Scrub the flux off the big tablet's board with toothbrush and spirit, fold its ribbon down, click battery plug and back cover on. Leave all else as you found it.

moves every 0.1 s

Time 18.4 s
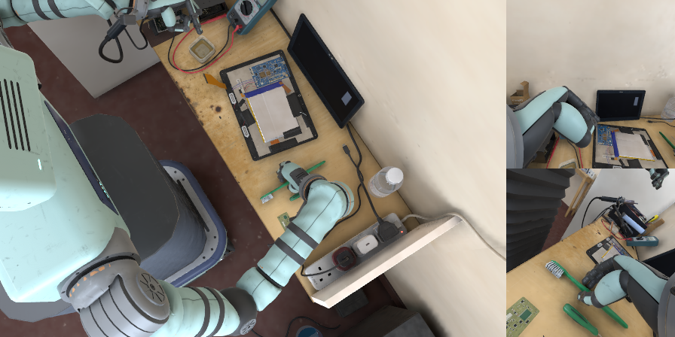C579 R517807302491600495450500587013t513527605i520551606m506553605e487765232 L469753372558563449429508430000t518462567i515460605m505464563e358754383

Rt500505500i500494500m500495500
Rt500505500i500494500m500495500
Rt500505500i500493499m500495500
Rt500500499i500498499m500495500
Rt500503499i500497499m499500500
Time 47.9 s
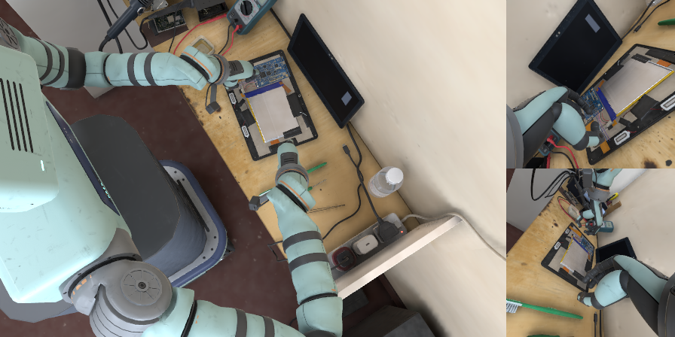C579 R517784311517598509498491600016t513525604i520553606m505554605e521718216 L491799360500600500410500457008t514476591i515447591m506464562e398771359

R502471513519518493500 L500501497498498504500t501497498i501505498m500500499e508498503
R502471514520519493500 L500501498499498503500t500499500i500500501m499500500e507498504
R502471514520519493500 L499501499499498502500i500498501e505498505
R502471514520518492500i500501500 L499502500m500500501e503498506
R501471514520518492500 L499501500e502498505
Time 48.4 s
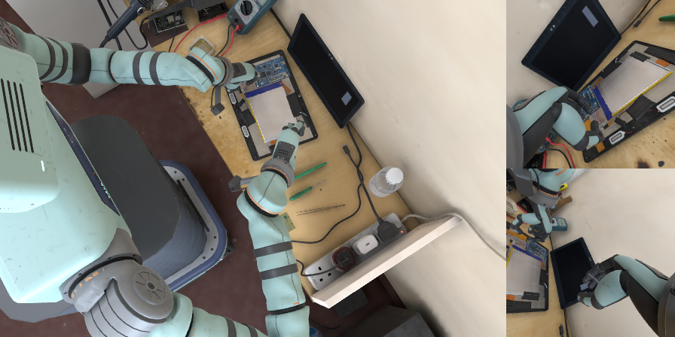C579 R519768319537586534528455585016t513525604i520554606m505554605e510737211 L491800359495600498411495454007t514475591i515446592m505464562e401770361

R501472515520519493500t500498500i500502500m500502500 L499500500
R502472515520519493500 L499501500
R502472514519519492500t500497500i500502500m500503500 L499501500
R501473515519519492500i500502500 L499501500
R501474515519518493500t500498500i500502500m500502500e470529536 L499501500
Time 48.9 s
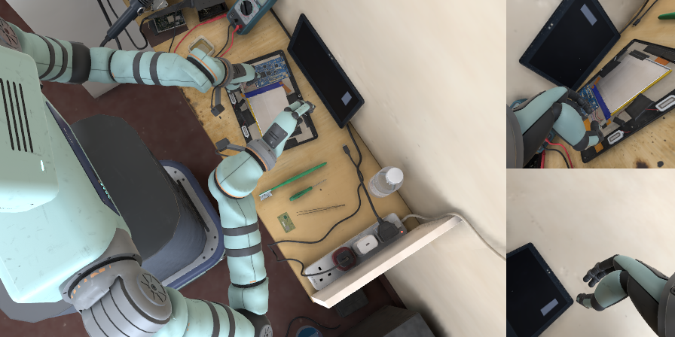C579 R522752327561565545544425549022t512522604i520556606m505557605e493760223 L491802359496600498411495454007t514475591i515446592m505464562e400770362

R501477513516516494500t500498500i500502500m500502500e477520533
R500481511513512495500 L499500500
R499488506508507497500 L499501500
R499494502504504498500 L499501500500500501500
hold
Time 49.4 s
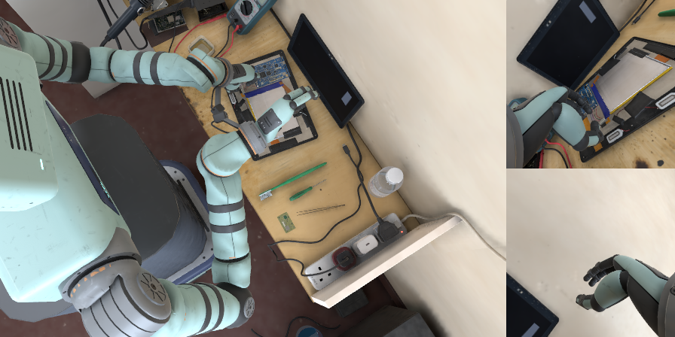C579 R523745331572553544545415527025t512521604i520558606m505558605e485766235 L491803359495600498411494454007t514475591i515446592m505464562e400770362

R499499500500500500500 L500499499
hold
hold
hold
R499498499
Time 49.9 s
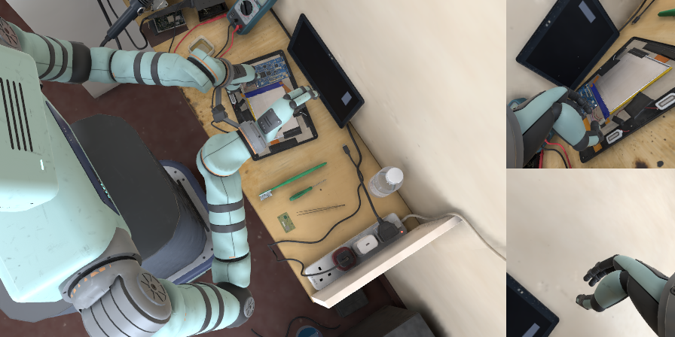C579 R523745332572553544546415528025t512521604i520558606m505558605e485766235 L491803359495600498411494454007t514475591i515446592m505464562e401770362

hold
hold
L500503500500499499500
L500507501500498499500
L501508501500498500500
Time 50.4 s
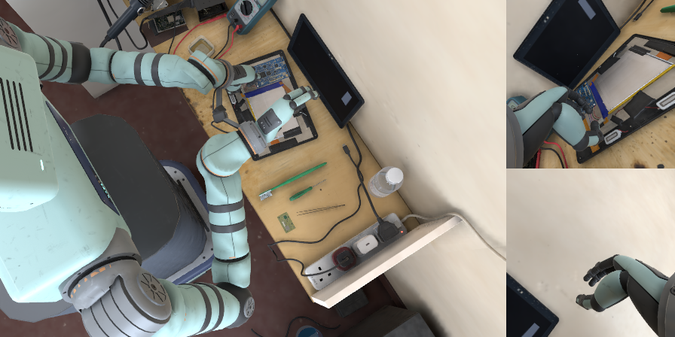C579 R523745331572553544546415528025t512521604i520558606m505558605e485766235 L492805359495600498412495452007t514475591i515446592m505464562e400770362

L501509501500498500500
L501509500
L500507500
L499504499
L499502499
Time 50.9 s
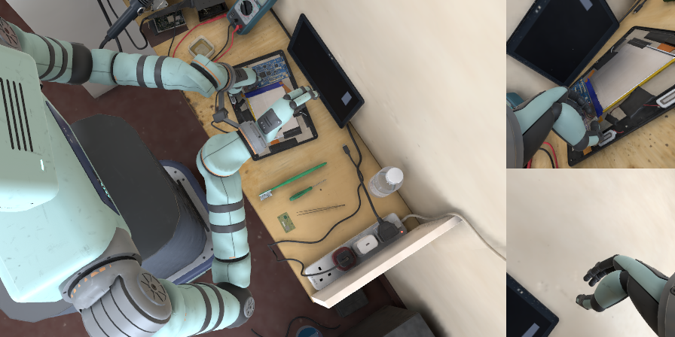C579 R523745331572553544546415528025t512521604i520558606m505558605e485766235 L492810359495600497413495451007t514475591i515446592m505464562e400770362

L499501500
hold
hold
Lt501497500i500502501
Lt500495500i500504501
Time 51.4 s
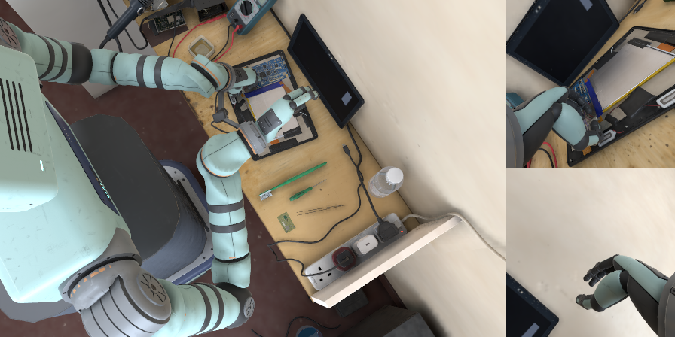C579 R523745331572553544546415528025t512521604i520558606m505558605e485766235 L492810360496600497413495451006t515474591i515447591m505464562e400770362

hold
Li500505500
Lt500498500i500505500
Lt500498500i500505500
Lt500497500i500504500
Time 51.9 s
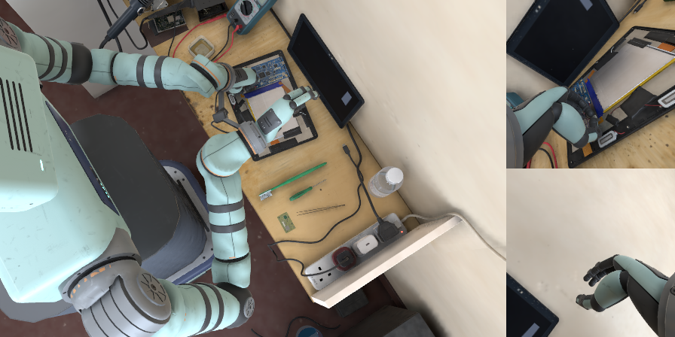C579 R523745331572553544546415528025t512521604i520558606m505558605e485766235 L492810360496600497413495451000t514469591i516454591m505464562e400770362

Lt500497500i500504500
Lt500499499i500501499
Lt501496498i501504498m500500498
Lm500500497
L499498500
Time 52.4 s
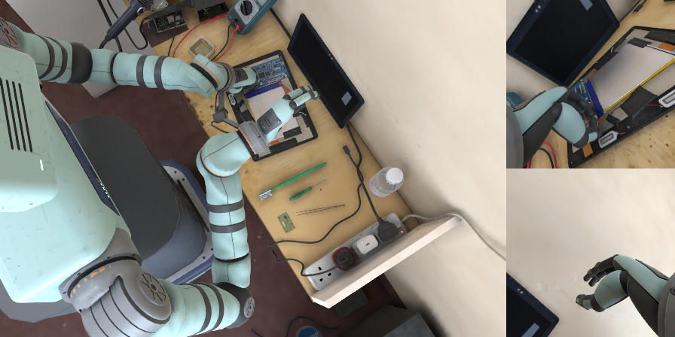C579 R523745331572553544546415528025t512521604i520558606m505558605e485766235 L492810360495600497413495451000t515469591i516454591m505464560e400770362

L499496500m500500497
L499495499
L499494499
Lm500500497
hold
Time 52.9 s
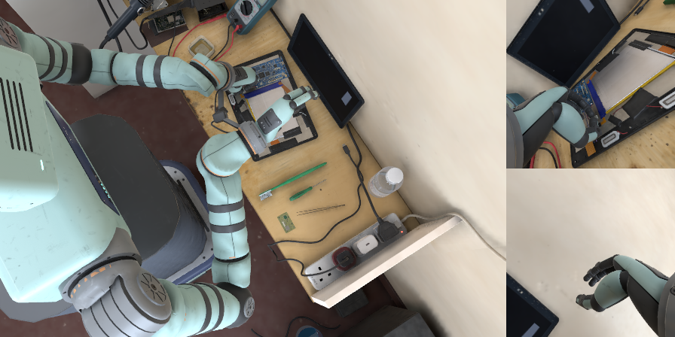C579 R523745331572553544546415528025t512521604i520558606m505558605e485766235 L492808360495600497413495451000t515469591i516455592m505464557e400770361

hold
L498498499500502500500
L497498499500505500500m500499499
L495498498500508500500
L494498498500509500500
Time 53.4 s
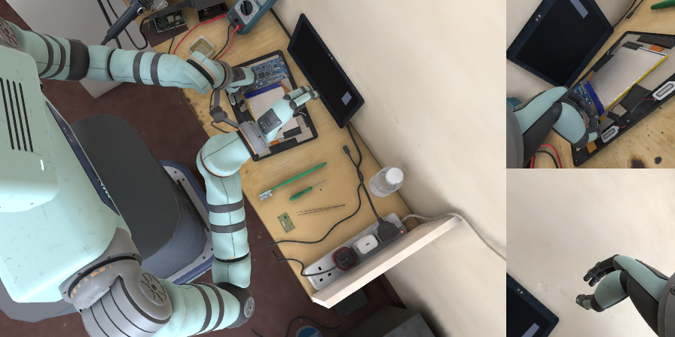C579 R523745331572553544546415528025t512521604i520558606m505558605e485766235 L491808359495600498409495459000t515469591i516455592m505463555e399770364

L495499499500507499500
L497500499500505500500
L498501499
L499501499
hold
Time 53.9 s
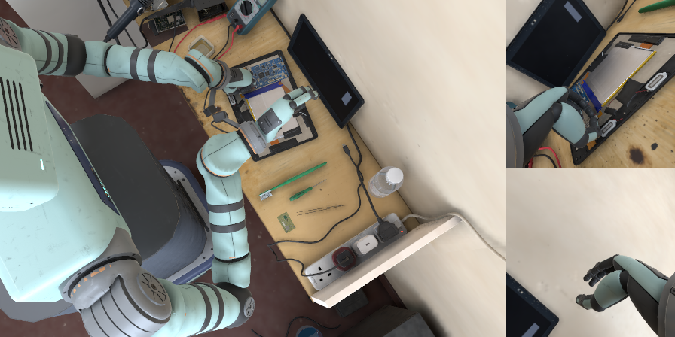C579 R523745331572553544546415528025t512521604i520558606m505558605e485766235 L490809359495600498407495465000t515469591i516455592m505463555e397769366

Lt500497498
Lt500499499i500501499
L499499500t500501500i500499500
Lt500502500i500498500
Lt500503500i500497500
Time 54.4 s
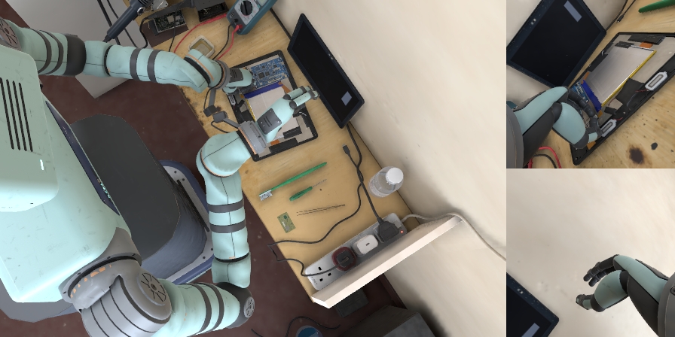C579 R523745331572553544546415528025t512521604i520558606m505558605e485766235 L489809359495600498407495465000t515470591i516453592m505463555e397769366

Lt500506500i499493500m500501503
Lt500504500i499493500m500500505
Lt500503500m500500505
Lm500500504
Lm500500503
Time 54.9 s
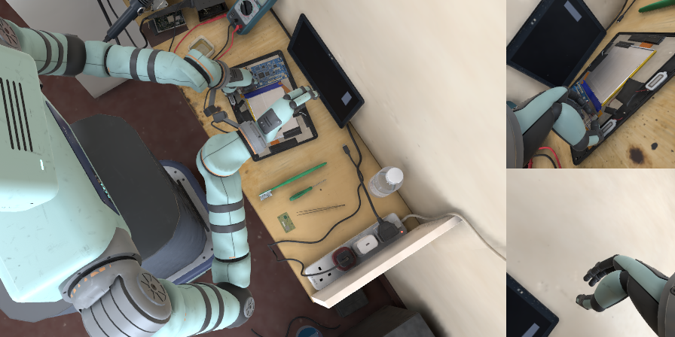C579 R523745331572553544546415528025t512521604i520558606m505558605e485766235 L489809359495600498407495465007t515475591i515446592m505463560e397769366

hold
L499496499
L499493499m500500501
L500489500e502498503
L500486500e502498503
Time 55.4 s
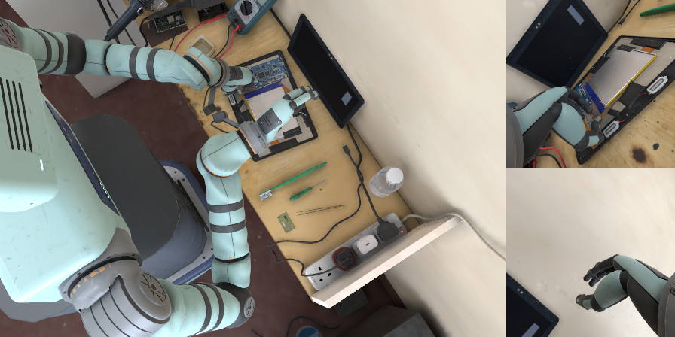C579 R523745331572553544546415528025t512521604i520558606m505558605e485766235 L490806359495600498407495465008t515475591i515446592m505463562e397769367

L499486499e502499501
L499488499
hold
hold
hold
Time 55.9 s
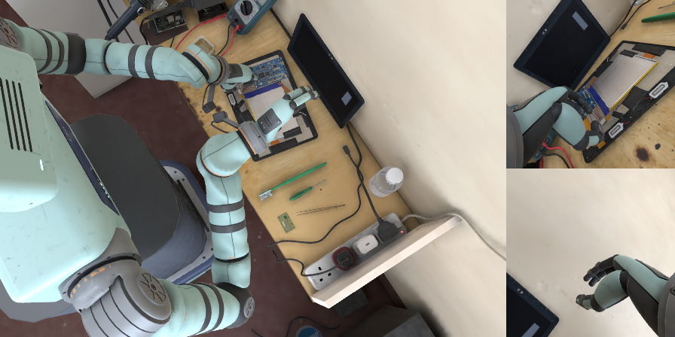C579 R523745331572553544546415528025t512521604i520558606m505558605e485766235 L489802359495600498407495465008t515475591i515446592m505463562e398769367

hold
hold
Lt503498501i499497502m500500501
Lt520489502i499486508m499501513
Lt535474495i501458505m498476538
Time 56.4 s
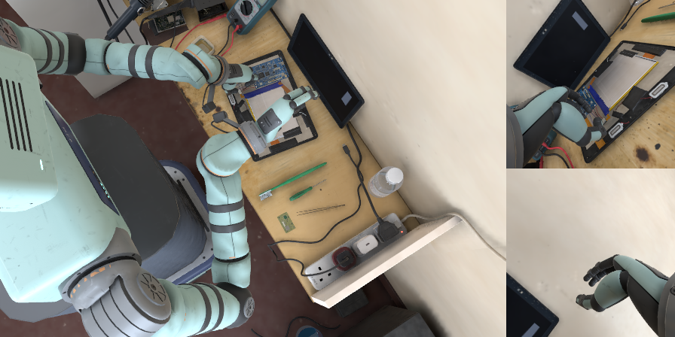C579 R523745331572553544546415528025t512521604i520558606m505558605e484766235 L489802359495600498407495465007t526470593i514437598m505465571e398769367

Lt537460484i503443491m498431537
Lt520453474i506455486m499414512
Lt500459473i507477487m500434489
Lt489474483i505492493
Lt490490494i502500500m500493494
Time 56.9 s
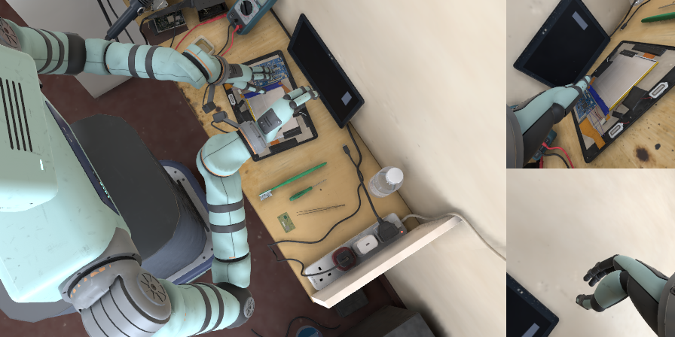C579 R523745331572553544546415528025t512521604i520558606m505558605e484766235 L489802359495600498407495465022t551415563i521384585m503377591e398769367

Lt496504505i496518514m500517510
Lt495517510i493546523m500557512
Lt488529510i494568517m501581485
Lt477537502i497558506m502565461
Lt475533495i500534498m502531461
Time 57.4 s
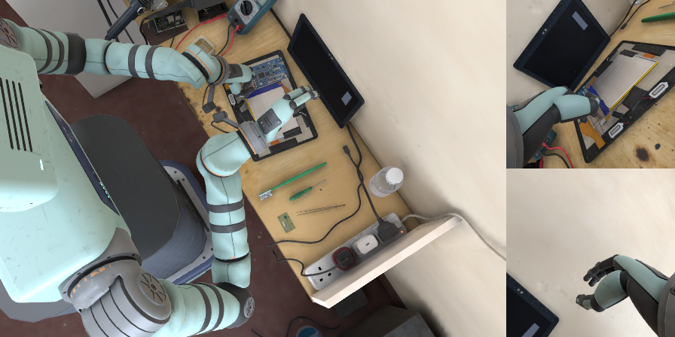C579 R523745331572553544546415528025t512521604i520558606m505558605e484766235 L489802359495600498407495465000t532445573i514452607m505461575e398769367

Lt482523494
Li500504499m500501493
Lt496504499
L499498500501501497500t499502499i500503499
L499499499502503491500t499501500
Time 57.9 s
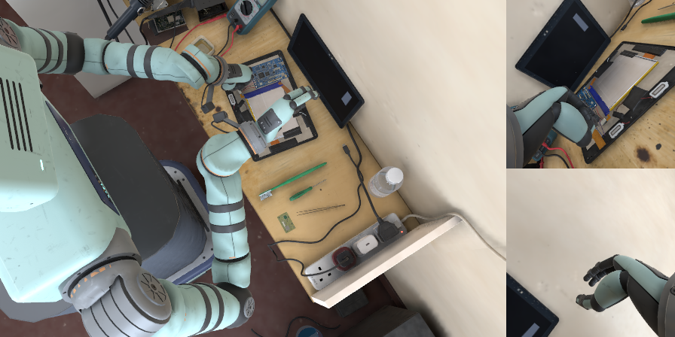C579 R523745331572553544546415528025t512521604i520558606m505558605e484766235 L490802359499600499406498466000t519462568i514459605m505463562e397769367

L498500499504506485500
L496501499506509480500t499500500
L495501499506509480500
L496501499505508483500
L498502498503506488500
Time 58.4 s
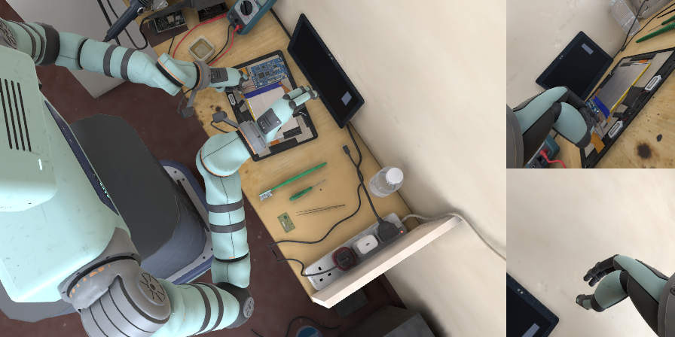C579 R522745331572553544545415528025t512521604i520558606m505558605e485766235 L489803359531595507407532481000t518463568i514460605m505463562e383767372

L499502498
L499503499
L499506500
L499507500
L499506499
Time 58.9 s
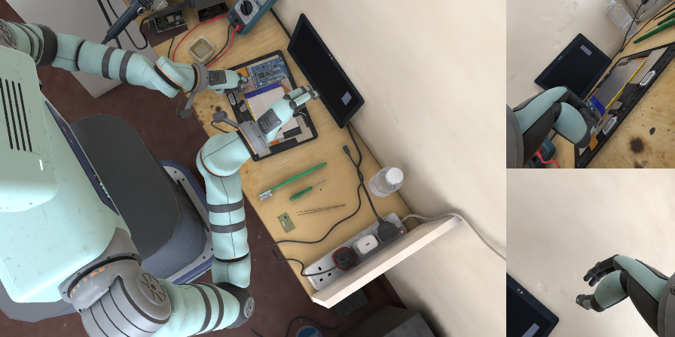C579 R523745331572553544546415528025t512521604i520558606m505558605e485766235 L489806359534594506408534483000t518463568i514460605m505463562e381767371

L499507499
L499510500500500500500
L500512500i500501500
L500512500
hold
